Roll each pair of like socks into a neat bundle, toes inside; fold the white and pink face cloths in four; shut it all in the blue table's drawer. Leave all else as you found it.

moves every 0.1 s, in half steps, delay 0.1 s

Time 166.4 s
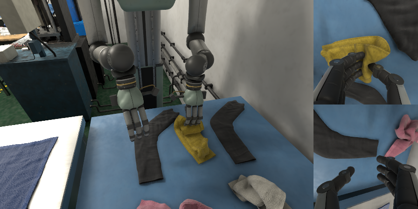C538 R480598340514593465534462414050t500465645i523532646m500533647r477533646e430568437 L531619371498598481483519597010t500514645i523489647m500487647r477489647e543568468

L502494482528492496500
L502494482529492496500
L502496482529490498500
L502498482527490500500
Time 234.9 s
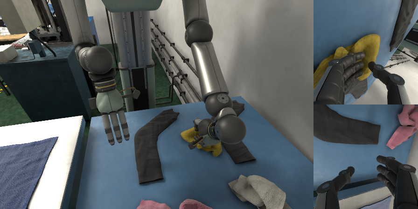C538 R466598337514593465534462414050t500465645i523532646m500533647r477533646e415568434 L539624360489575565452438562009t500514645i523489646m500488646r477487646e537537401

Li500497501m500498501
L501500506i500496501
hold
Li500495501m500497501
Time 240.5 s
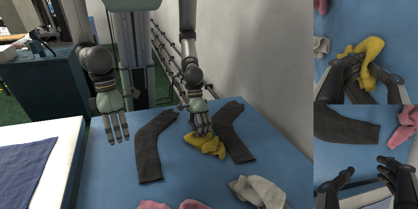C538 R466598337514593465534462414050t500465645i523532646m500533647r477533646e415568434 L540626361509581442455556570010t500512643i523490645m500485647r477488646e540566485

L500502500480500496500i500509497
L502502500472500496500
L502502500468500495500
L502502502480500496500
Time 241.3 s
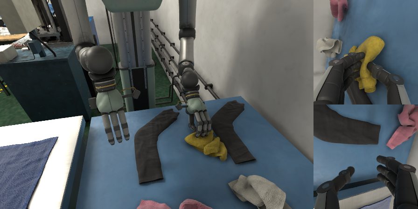C538 R466598337514593465534462414050t500465645i523532646m500533647r477533646e415568434 L540626361512564425458572555009t500511643i523490646m500484647r477487646e540564491

hold
Lr500511496
Lt500485493i500508497
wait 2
Lr500510496
hold
L500498502
L497492504510500502500
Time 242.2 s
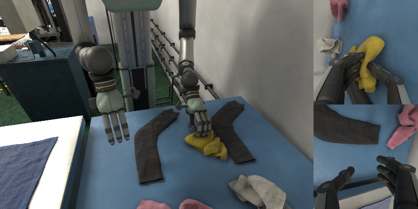C538 R466598337514593465534462414050t500465645i523532646m500533647r477533646e415568434 L540626361512564425458572555010t500511643i523490646m500484647r477487646e540564491

L492484507522500505500
L491480506526500503500i500507497
L491478506528500504500t500485493m500513495
L490478508527500506500
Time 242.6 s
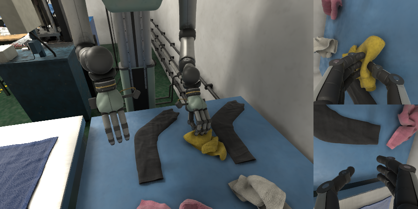C538 R466598337514593465534462414050t500465645i523532646m500533647r477533646e415568434 L539623362510577437456560567010t500511643i523490646m500484647r477487646e540565488

L490478510527500506500
L488476510530500504500t500485493
L487478512530500504500
L488478510528500504500t500485493r500509497
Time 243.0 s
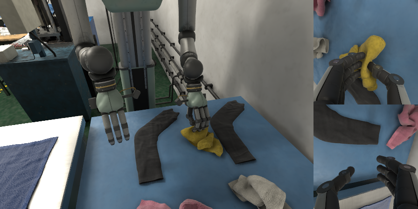C538 R466598337514593465534462414050t500465645i523532646m500533647r477533646e415568434 L536619364507589455454543578010t500512644i523490645m500485647r477488646e538567481

L488480510527500506500m500512496
L490482510529500506500t500485493
L490484510530500504500
L492484509528500504500r500508497
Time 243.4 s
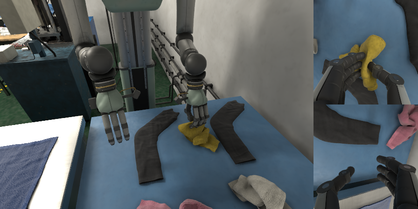C538 R466598337514593465534462414050t500465645i523532646m500533647r477533646e415568434 L534615367504597475453524585010t500512644i523491645m500485647r477489646e534568472

L494488509528500504500t500486493i500506498
L494490507529500506500r500507497
L494490507530500504500i500505498
L494490507528500504500t500486494
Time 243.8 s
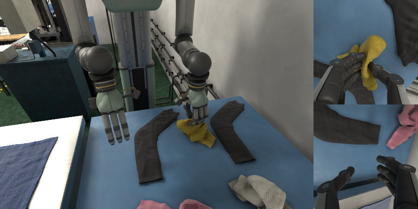C538 R466598337514593465534462414050t500465645i523532646m500533647r477533646e415568434 L532613368500600496453504588009t500512644i523491645m500486647r477489646e531568461

L494490509528500504500t500487494
L494490509529498506500m500510497
L494490507527498506500
L497492505518500504500r500506498
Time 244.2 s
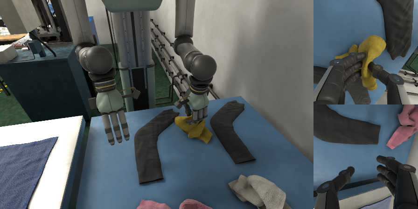C538 R466598337514593465534462414050t500465645i523532646m500533647r477533646e415568434 L531612370496599516452484586009t500513644i523491645m500486647r477489646e530567451

Lt500487494
L499498504502500500500i500504499
hold
Lt500488495m500509497
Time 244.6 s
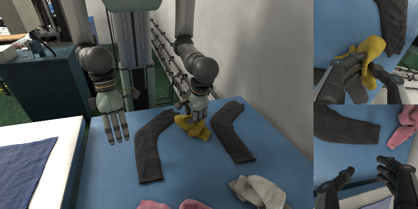C538 R466598337514593465534462414050t500465645i523532646m500533647r477533646e415568434 L531611371496598520453481586009t500513644i523491645m500486647r477489646e530566449

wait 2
Lt500488495
hold
Lt500489495r500505498
L498498502496494497500i500503498m500508497
L498498500493480494500i500503499
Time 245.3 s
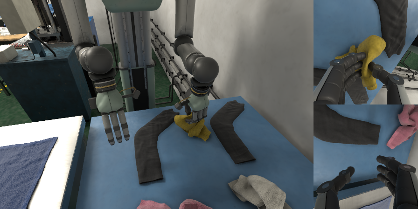C538 R466598337514593465534462414050t500465645i523532646m500533647r477533646e415568434 L531611370496598519451482585009t500513644i523492645m500486647r477489646e530567450

L498498500489470494500
L498498502487466493500
L498498502485466493500
L498498500485466493500
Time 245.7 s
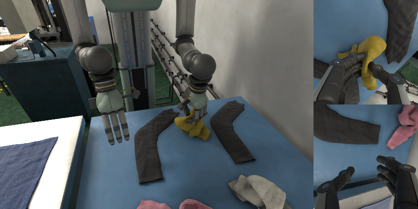C538 R466598337514593465534462414050t500465645i523532646m500533647r477533646e415568434 L530611370498600509431492572009t500513644i523491646m500486647r477489646e532567454

L498498500487466493500
L496498499487466493500
L496500499487466495500
L498500498488466499500
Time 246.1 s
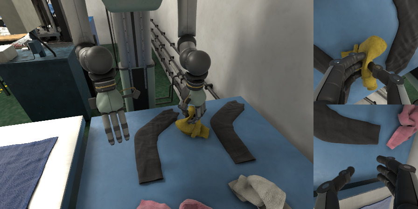C538 R466598337514593465534462414050t500465645i523532646m500533647r477533646e415568434 L530611369501600499415502553009t500512644i523491646m500486647r477489646e536568459

L499498496490466500500
L499498494490464500500
L497500493489464502500
L497500495489464502500
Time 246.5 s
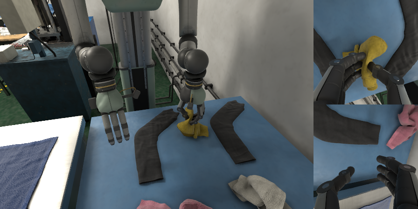C538 R466598337514593465534462414050t500465645i523532646m500533647r477533646e415568434 L530611367502600492404504528009t500512644i523491646m500486647r477489646e537568460

L497500495490466500500
L497500495490466500500
L497500495489466502500
L497498495489464502500
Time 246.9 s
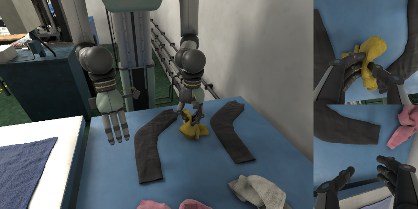C538 R466598337514593465534462414050t500465645i523532646m500533647r477533646e415568434 L529611366504599485400504502009t500512644i523491646m500486647r477489646e540568462

L497498493489464502500m500509497
L500500490487466503500
L498500489487466505500
L499500487489466506500
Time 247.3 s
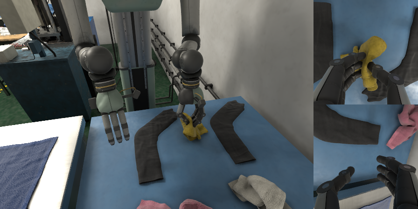C538 R466598337514593465534462414050t500465645i523532646m500533647r477533646e415568434 L529612363506597478403500476008t500512644i523491646m500486647r477489646e541567462

L501500488489466506500
L501500488487466505500
L501500488487466505500
L501500488486466507500
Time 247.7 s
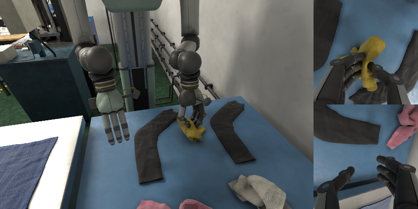C538 R466598337514593465534462414050t500465645i523532646m500533647r477533646e415568434 L530612360508595471412493452008t500512644i523491646m500486647r477489646e540568462

L501500486486466507500
L501500488489466506500m500508497
L499498487486466507500
L501500488483470511500t500491496
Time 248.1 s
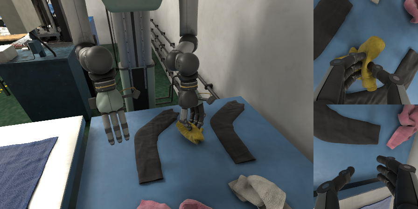C538 R466598337514593465534462414050t500465645i523532646m500533647r477533646e415568434 L530612356511593464428482433008t500512644i523491646m500486647r477489646e536568461

L502502492481472512500
L502502492479470512500e429500528
L502502492479470510500
L502502490481472510500
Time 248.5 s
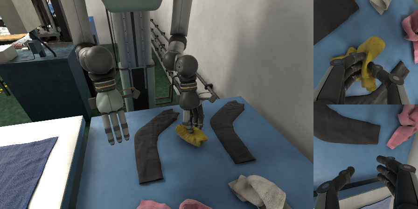C538 R465598337514593465534462414050t500465645i523532646m500533647r477533646e415568434 L530613354512588453446466423008t500512644i523492646m500486647r477489646e521568467

L502504492481472512500e445492519
L503506495479472512500e464492525
L503508496474478507500e482494537
L502512502469486504500e491494553
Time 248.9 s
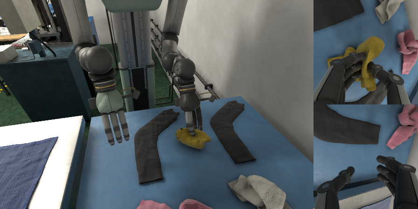C538 R465598337514593465534462414050t500465645i523532646m500533647r477533646e415568434 L531614352515581443465451421008t500512644i523492646m500486647r477489646e513567473

L500516508465492501500
L500516510463494500500
L500516510462494498500
L499518512462496496500
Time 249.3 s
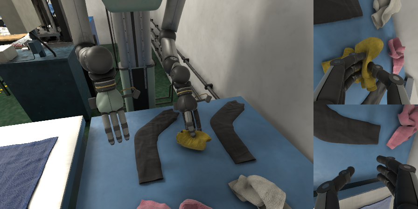C538 R466598337514593465534462414050t500465645i523532646m500533647r477533646e415568434 L531618353519563425469431434008t500512644i523492646m500487647r477490646e511565485

L501518513462498494500
L501516513462500494500
L501512513471500494500r500504499
L500504508484500497500
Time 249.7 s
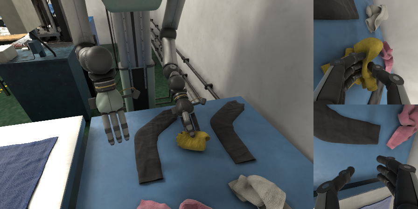C538 R466598337514593465534462414050t500465645i523532646m500533647r477533646e415568434 L531621355522542412466418453008t500512644i523492645m500487647r477490645e513564490

hold
hold
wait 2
Li500502499
hold
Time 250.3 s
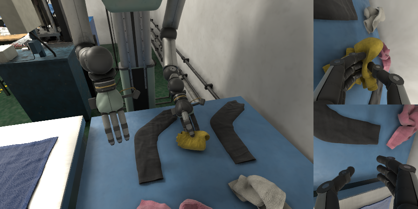C538 R466598337514593465534462414050t500465645i523532646m500533647r477533646e415568434 L531621355522540411466418455008t500512644i523492645m500487647r477490646e513564491

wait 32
L501502506505498507500
L502504509510496512500
L504506511511494515500
L503506513513494515500
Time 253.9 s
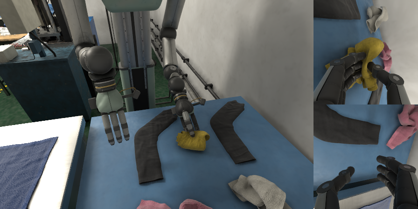C538 R466598337514593465534462414050t500465645i523532646m500533647r477533646e415568434 L532622356521545413472418450008t500512644i523492645m500487647r477490646e512563491

L501506513513494515500e496500499
L501506513514494513500e496500497
L502506511516494514500
L500506510516494514500
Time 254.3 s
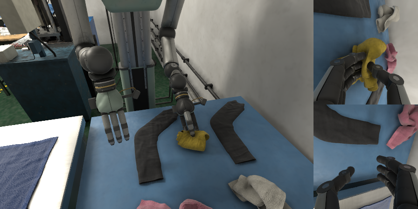C538 R466598337514593465534462414050t500465645i523532646m500533647r477533646e415568434 L532624359520556419483421441007t500511643i523492645m500487647r477490646e511563491

L500502508509496508500
hold
hold
hold
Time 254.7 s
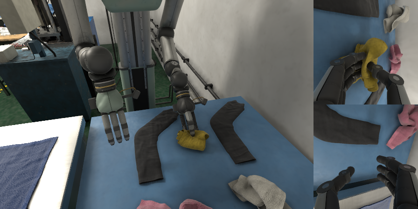C538 R466598337514593465534462414050t500465645i523532646m500533647r477533646e415568434 L532625360519561423488424437007t500511643i523492645m500486647r477490646e510563491

hold
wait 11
L500500502512500502500t500492497r500503499e512504492
L499498504522500505500t500498499i500496500m500502499r500498500
L501498504523500505500t500510501i500487501m500492500r500488501
